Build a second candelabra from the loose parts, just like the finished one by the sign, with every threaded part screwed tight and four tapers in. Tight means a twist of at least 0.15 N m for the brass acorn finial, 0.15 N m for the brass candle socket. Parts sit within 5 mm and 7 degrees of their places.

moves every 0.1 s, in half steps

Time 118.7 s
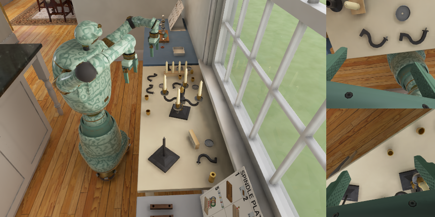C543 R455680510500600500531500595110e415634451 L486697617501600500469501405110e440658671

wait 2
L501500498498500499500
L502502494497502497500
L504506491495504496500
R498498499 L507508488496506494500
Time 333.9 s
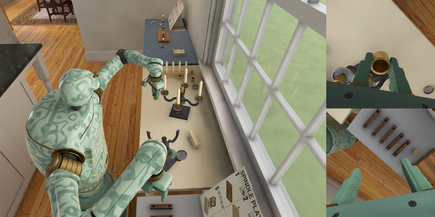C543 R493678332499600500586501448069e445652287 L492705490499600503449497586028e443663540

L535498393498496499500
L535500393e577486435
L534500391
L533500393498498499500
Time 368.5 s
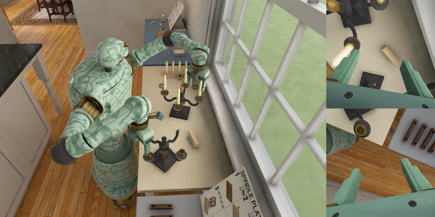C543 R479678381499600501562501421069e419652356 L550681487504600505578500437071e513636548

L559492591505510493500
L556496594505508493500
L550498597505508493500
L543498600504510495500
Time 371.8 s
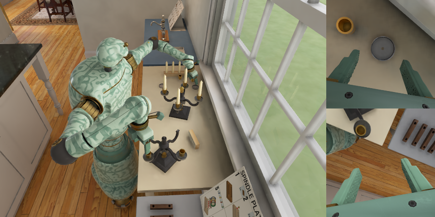C543 R479678381499600501562501421069e419652356 L564744589531594516546500411071e484675613

L508518501500520500500
L512524502500528500500
L512532502500528500500
L514538503500524500500
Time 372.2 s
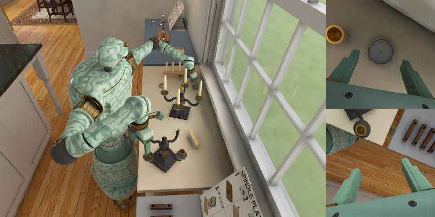C543 R479678381499600501562501421069e419652356 L566749590532594510529500404071e485676613

L514540503498516499500
L514536503
L509526504501502498500
L506516502
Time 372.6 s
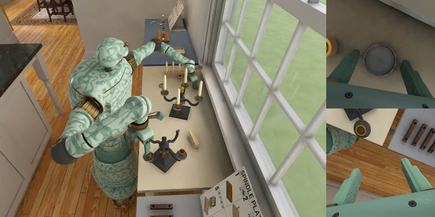C543 R479678381499600501562501421069e419652356 L569757590533594508522500403071e489677611

L502506501500500500500
hold
hold
hold
L500498500500500500460
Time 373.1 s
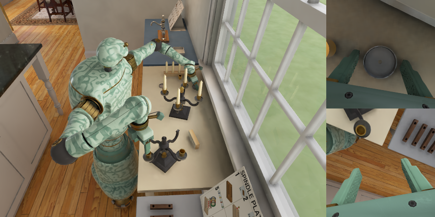C543 R479678381499600501562501421069e419652356 L570758590533594508522500403071e489677610

L500500500500500500460
L500500500500500500460
L498500499500500500490
L498494499500500500490
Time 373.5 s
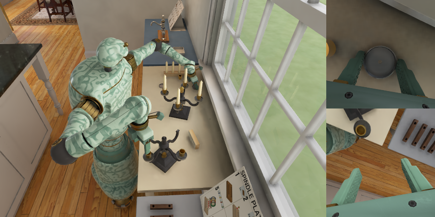C543 R479678381499600501562501421069e419652356 L570758590533594508522500403055e489677610

L497486501500500500490
L497468497
L490452487
L479440471
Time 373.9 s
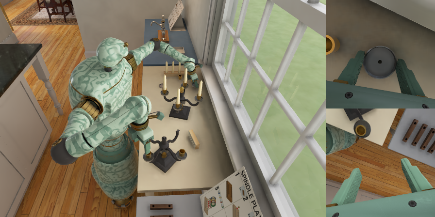C543 R479678381499600501562501421069e419652356 L568750588533594508522500403055e487676612

L466436455
L459432445
L456430442
L462422449
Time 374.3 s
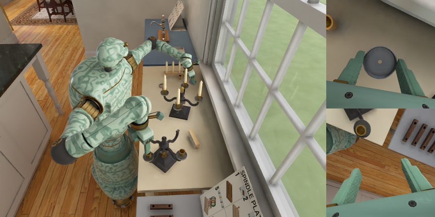C543 R479678381499600501562501421069e419652356 L560736577534594508522500403055e482676615

L473412464
L486402480
L495394492
L498390495499502502500
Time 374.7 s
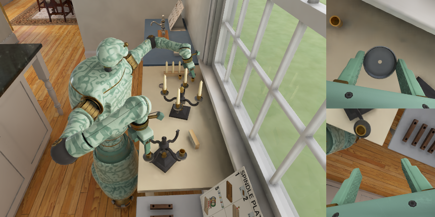C543 R479678381499600501562501421069e419652356 L557715574534594508522500402055e481673615

L498390493
L498392482500502500500
L494396470500504500500
L491400456
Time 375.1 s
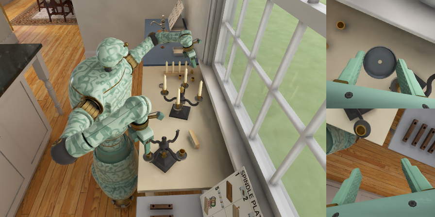C543 R479678381499600501562501421069e419652356 L556692569534594506520500402055e485667612

L490410443499502502500e529442468
L487420428499502502500e530436462
L484432419500504500500
L482444409500504500500
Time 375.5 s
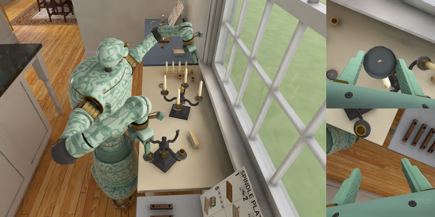C543 R479678381499600501562501421069e419652356 L553676553533594506518500402055e492654604

L482456403
L480470398499502502500
L480480396497504501500
L479486393498504499500
